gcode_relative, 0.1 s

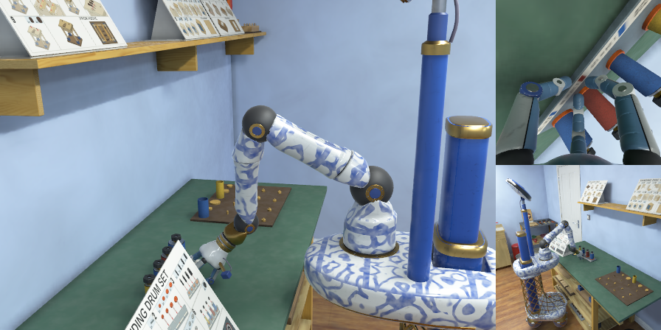R 582 40 27, 67 23 -71, 67 22 71, 24, tips 0 -20 146, 17 10 146, -17 10 146. Base. Camera 42 1273 772, 26 -92 -28, -96 -26 -3

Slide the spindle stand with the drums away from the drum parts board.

G91 G1 X3.7 Y1.6 Z0.3 A0.0 B0.0 C0.0 S24.5
